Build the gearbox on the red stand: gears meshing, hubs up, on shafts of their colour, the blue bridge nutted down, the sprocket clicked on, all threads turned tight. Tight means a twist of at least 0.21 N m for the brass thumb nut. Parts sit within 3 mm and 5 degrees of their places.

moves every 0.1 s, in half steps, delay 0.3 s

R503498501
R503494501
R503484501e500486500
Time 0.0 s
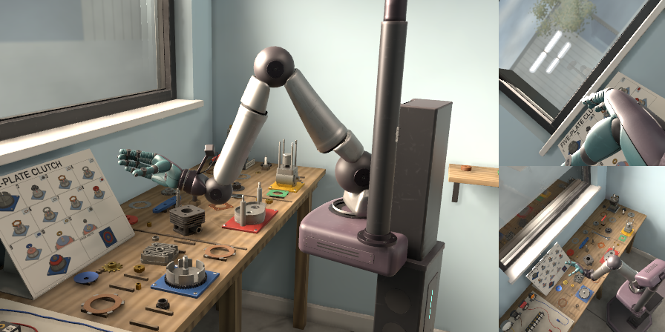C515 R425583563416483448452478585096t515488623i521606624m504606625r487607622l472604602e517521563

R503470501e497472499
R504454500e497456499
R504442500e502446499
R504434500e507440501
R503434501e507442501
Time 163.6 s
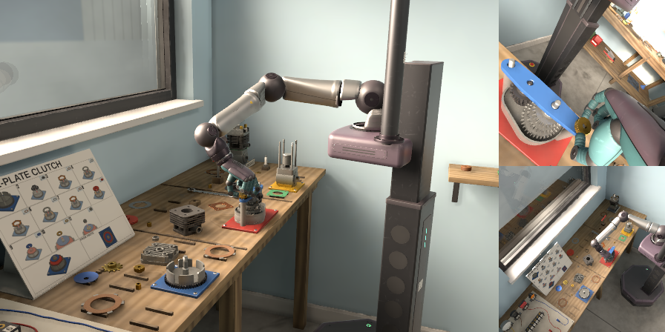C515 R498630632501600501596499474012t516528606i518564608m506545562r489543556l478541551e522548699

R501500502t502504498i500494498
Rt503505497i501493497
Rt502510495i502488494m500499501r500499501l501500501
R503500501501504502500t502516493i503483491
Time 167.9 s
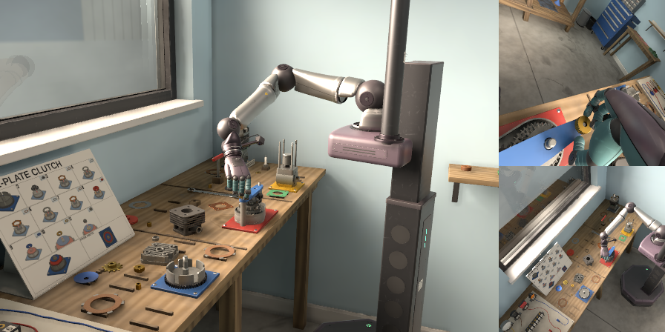C515 R497630633500600500530500404020t516522606i517572607m506544574r490541564l478539559e534542722

R502476499498484505500
R495466496496468513500
R488464490495448525500
R481466485496430536500
R476472483499416541500
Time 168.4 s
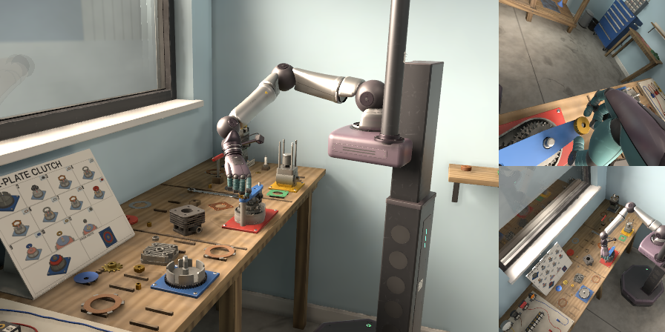C515 R497628633499600500533500406022t517522606i517573607m506544574r490540566l479539560e534541721

R474478480505408545500
R472484481510408545500
R474488480518408543500
R473492483524408542500
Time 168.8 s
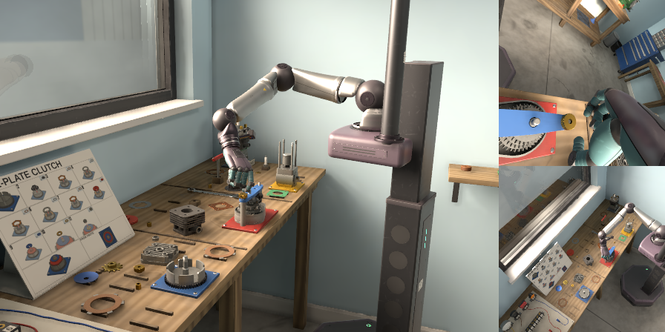C515 R492622630479597492571510430022t516522606i517573607m506544574r490540566l479539560e531541716

R475494482530408541500
R475496482535410541500
R475496482538412539500
R475496482544412536500
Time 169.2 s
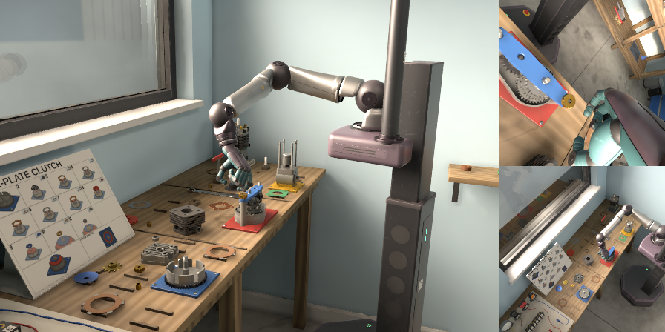C515 R486620626460590484591537481022t516522606i517573607m506544574r490540566l479539560e526536705

R473496483547414534500
R473496483550414530500
R476498483552414527500
R474498484554414521500
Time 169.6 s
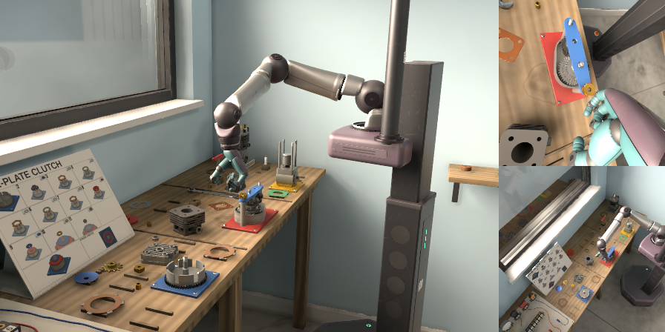C515 R481620623451585480578553533022t516522606i517573607m506544574r490540566l479539560e524530694

R473498483555414514500
R470498482556414507500
R469498480555412501500
R470498482555412496500
